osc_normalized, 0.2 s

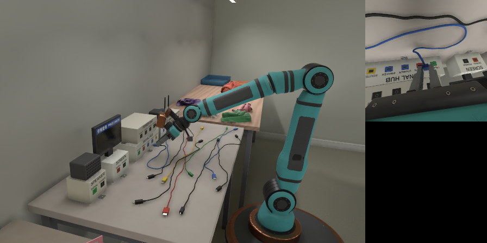R 583 306 80, 58 41 -70, -57 82 1, 15. Camera -219 1263 602, 54 -78 -31, -81 -58 4

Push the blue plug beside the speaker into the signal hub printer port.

[0.072, -0.276, -0.029, -0.006, 0.007, -0.145, 1.00]
